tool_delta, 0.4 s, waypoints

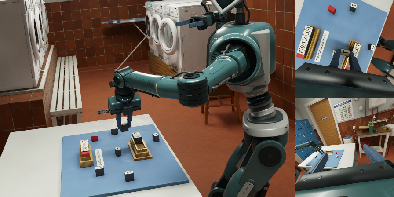R 165 210 2008, -90 9 -43, -43 0 90, 110. L -126 494 1419, -12 93 36, 95 0 31, 27. Base. Camera 617, -2 27 96, 100 8 0

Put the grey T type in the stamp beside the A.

R500500500 L465541512494500513474 B500500500
